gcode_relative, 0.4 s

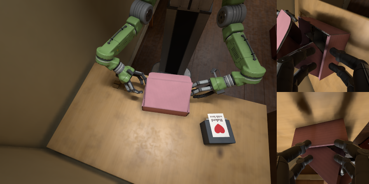R 497 -142 898, 9 71 -70, -99 13 0, 46, tips 18 -31 147, 18 31 147, -18 32 147, -18 -30 147. L 446 138 894, 31 -76 -57, -22 52 -82, 28, tips 19 21 147, 18 -23 147, -18 -21 147, -18 21 146. Base. Camera 821 -8 1561, -39 -19 -90, -31 95 -6

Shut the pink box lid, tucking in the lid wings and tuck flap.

T1 G91 G1 X-2.4 Y-1.0 Z-15.0 A-0.3 B0.2 C-0.4 S46.0
T1 M100 (middle) 0.0 -1.8 -0.6
T2 G91 G1 X-3.4 Y0.1 Z-15.2 A0.0 B0.0 C0.0 S29.7
T2 M100 (index) 0.0 1.5 -0.9
